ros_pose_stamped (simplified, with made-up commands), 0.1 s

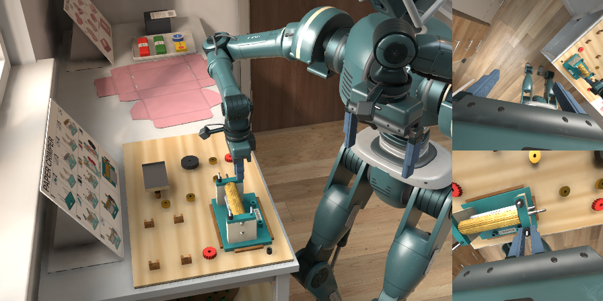R 312 -257 119, -1 1 -100, -50 -86 0, 13. L 405 218 478, 0 0 -100, 0 -100 0, 110. Base. Camera 1103 657 1065, -51 -63 -58, -75 66 -4
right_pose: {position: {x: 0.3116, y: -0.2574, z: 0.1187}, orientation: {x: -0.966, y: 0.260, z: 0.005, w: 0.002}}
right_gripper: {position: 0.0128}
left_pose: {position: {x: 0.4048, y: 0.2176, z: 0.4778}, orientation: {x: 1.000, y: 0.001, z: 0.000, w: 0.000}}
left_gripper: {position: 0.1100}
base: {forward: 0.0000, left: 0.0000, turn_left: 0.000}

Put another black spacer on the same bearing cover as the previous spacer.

right_pose: {position: {x: 0.3116, y: -0.2574, z: 0.1137}, orientation: {x: -0.966, y: 0.260, z: 0.005, w: 0.002}}
right_gripper: {position: 0.0064}
left_pose: {position: {x: 0.4049, y: 0.2175, z: 0.4778}, orientation: {x: 1.000, y: 0.001, z: 0.000, w: 0.000}}
base: {forward: -0.0002, left: -0.0001, turn_left: 0.000}
